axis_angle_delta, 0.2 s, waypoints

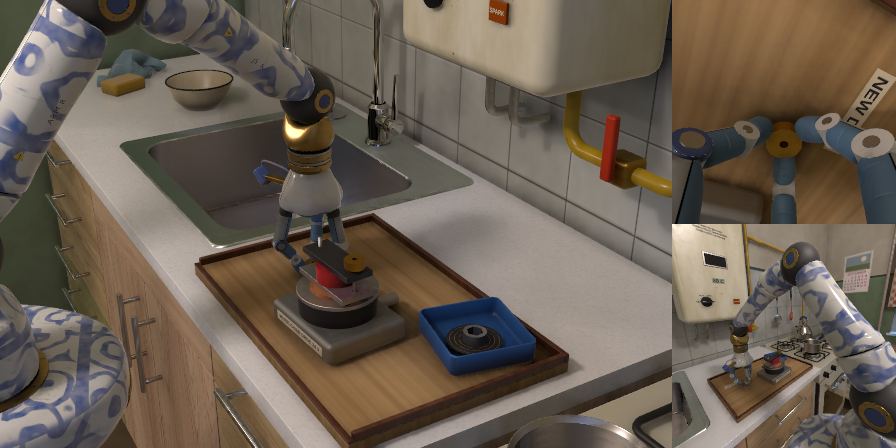R 499 177 34, 0 0 -100, 98 20 0, 21, tips 0 -18 146, 16 9 146, -17 10 146. Base. Camera 308 -961 660, 17 88 -44, 98 -20 -2

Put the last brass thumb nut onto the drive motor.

position: 0.0 0.0 0.0; gripper: 0.7; thumb: 0.0 0.9 -0.4; index: -1.0 -0.5 -0.5; middle: 1.2 -0.7 -0.6
